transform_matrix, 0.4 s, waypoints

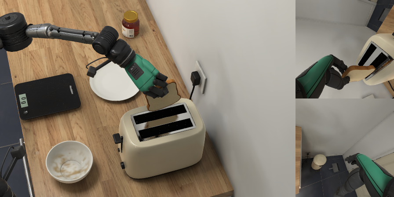R 540 12 352, 0 0 -100, 100 0 0, 96, tips 15 -12 123, 21 106 124, 4 106 125, -13 107 122, -28 104 102. L 583 556 318, 45 54 -71, -77 63 -1, 8, tips 15 -34 124, 24 -56 125, 6 -56 125, -10 -41 65, -22 -40 59. Camera 932 -283 1442, -26 55 -79, 89 46 3
right matrix: 0.000 1.000 -0.001 0.540 1.000 0.000 0.000 0.012 0.000 -0.001 -1.000 0.352; gripper: 0.096; thumb: 0.015 -0.012 0.123; index: 0.021 0.106 0.124; middle: 0.004 0.106 0.125; ring: -0.013 0.107 0.122; little: -0.028 0.104 0.102
left matrix: -0.445 -0.773 0.453 0.583 -0.550 0.635 0.543 0.556 -0.707 -0.007 -0.707 0.318; gripper: 0.008; thumb: 0.015 -0.034 0.124; index: 0.024 -0.056 0.125; middle: 0.006 -0.056 0.125; ring: -0.010 -0.041 0.065; little: -0.022 -0.040 0.059

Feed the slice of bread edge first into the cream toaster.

left matrix: -0.445 -0.773 0.452 0.578 -0.550 0.634 0.544 0.543 -0.707 -0.007 -0.707 0.309; gripper: 0.007; index: 0.024 -0.055 0.125; little: -0.021 -0.040 0.059
